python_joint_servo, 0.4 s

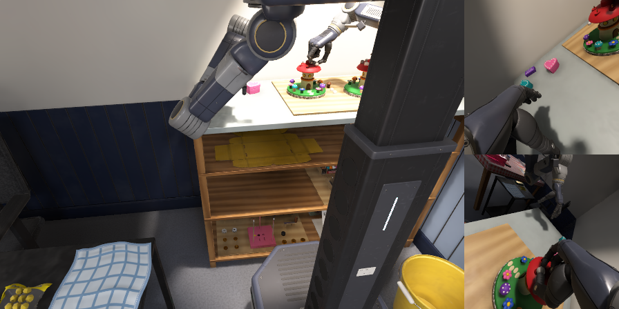R joints 32 78 -72 62 112 -85 -77, 544 -98 995, 5 13 -99, -24 96 11, 4, tips 18 33 106, 18 59 108, 7 45 64, -10 41 58, -22 41 52. L joints 71 46 -73 130 36 -98 32, 407 234 975, 0 0 -100, -100 0 0, 96, tips 15 12 123, 21 -106 124, 4 -106 125, -13 -107 122, -28 -104 102. Torso joints 585. Base. Camera -532 367 1303, 83 -8 -55, -11 -99 -3
right.servo_j([0.553, 1.355, -1.262, 1.080, 1.949, -1.478, -1.350])
right.gripper.move(0.004)
right.move_thumb(0.018, 0.033, 0.106)
right.move_index(0.018, 0.059, 0.108)
right.move_middle(0.007, 0.045, 0.064)
right.move_ring(-0.010, 0.041, 0.058)
right.move_little(-0.022, 0.041, 0.052)
left.servo_j([1.243, 0.797, -1.275, 2.275, 0.629, -1.703, 0.560])
left.gripper.move(0.096)
left.move_thumb(0.015, 0.012, 0.123)
left.move_index(0.021, -0.106, 0.124)
left.move_middle(0.004, -0.106, 0.125)
left.move_ring(-0.013, -0.107, 0.122)
left.move_little(-0.028, -0.104, 0.102)
torso.move(0.585)
base.move(0.000, 0.000, 0.000)

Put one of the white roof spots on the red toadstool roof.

right.servo_j([0.552, 1.352, -1.263, 1.077, 1.945, -1.479, -1.352])
right.gripper.move(0.000)
right.move_thumb(0.018, 0.036, 0.104)
right.move_index(0.019, 0.054, 0.105)
right.move_middle(0.007, 0.044, 0.065)
right.move_ring(-0.010, 0.042, 0.057)
right.move_little(-0.021, 0.040, 0.053)
left.servo_j([1.242, 0.798, -1.275, 2.275, 0.629, -1.704, 0.562])
